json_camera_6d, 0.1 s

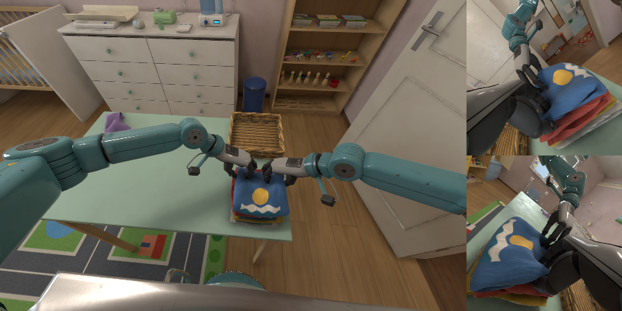R 131 84 571, -14 55 83, -88 -45 15, 25, tips 15 26 124, 22 64 126, 3 68 126. L 25 64 587, 13 61 78, -99 9 10, 26, tips 15 -27 124, 21 -68 126, 4 -69 126. Base. Camera 1380, 0 -61 -79
{"right": {"position": [0.131, 0.084, 0.571], "rotation": [-0.456, 0.704, -0.545, -0.878, -0.454, 0.148], "gripper": 0.025, "thumb": [0.015, 0.026, 0.124], "index": [0.022, 0.064, 0.126], "middle": [0.003, 0.068, 0.126]}, "left": {"position": [0.025, 0.064, 0.587], "rotation": [0.009, 0.788, -0.616, -0.991, 0.088, 0.098], "gripper": 0.026, "thumb": [0.015, -0.027, 0.124], "index": [0.021, -0.068, 0.126], "middle": [0.004, -0.069, 0.126]}, "base": [0.000, 0.000, 0.000]}

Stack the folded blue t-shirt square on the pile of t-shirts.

{"right": {"position": [0.131, 0.084, 0.571], "rotation": [-0.455, 0.703, -0.546, -0.879, -0.454, 0.148], "gripper": 0.041, "thumb": [0.015, 0.019, 0.124], "index": [0.020, 0.076, 0.125], "middle": [0.004, 0.075, 0.125]}, "left": {"position": [0.023, 0.064, 0.587], "rotation": [0.009, 0.788, -0.616, -0.990, 0.092, 0.103], "gripper": 0.041, "thumb": [0.015, -0.019, 0.124], "index": [0.021, -0.075, 0.125], "middle": [0.004, -0.074, 0.125]}, "base": [0.000, 0.000, 0.000]}
